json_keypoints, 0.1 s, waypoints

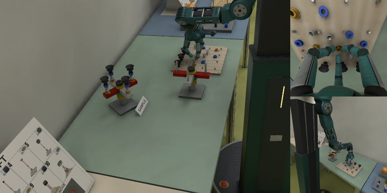R 254 318 39, -1 0 -100, -74 68 1, 21, tips 0 -18 153, 16 10 153, -17 10 152. Base. Camera -1213 316 877, 79 15 -59, 10 -99 -12
{"arm": {"points": [255.1, 317.9, 159.2, 269.1, 303.8, 39.1, 238.6, 331.8, 39.4], "thumb": [0.0, -18.3, 152.5], "index": [16.5, 9.5, 152.6], "middle": [-17.1, 9.9, 152.4]}, "base": [0.0, 0.0, 0.000]}

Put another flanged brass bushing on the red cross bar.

{"arm": {"points": [255.1, 317.7, 149.2, 267.5, 305.3, 29.1, 240.1, 330.4, 29.4], "thumb": [0.0, -16.7, 152.4], "index": [14.5, 8.5, 152.6], "middle": [-16.1, 8.8, 152.4]}, "base": [0.0, 0.0, -0.001]}
